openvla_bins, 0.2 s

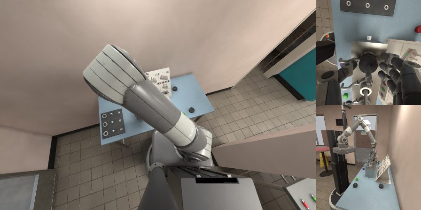R -158 -2 871, 0 45 89, -33 -85 42, 63, tips 0 -44 176, 30 42 178, 0 42 178, -30 42 178. Base. Head 0 63. Camera 944, 0 -45 -89

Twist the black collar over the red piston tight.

129 128 128 127 89 50 107 128 128 128 128 128 128 128 128 128 128 128 128 128 128 128 128 128
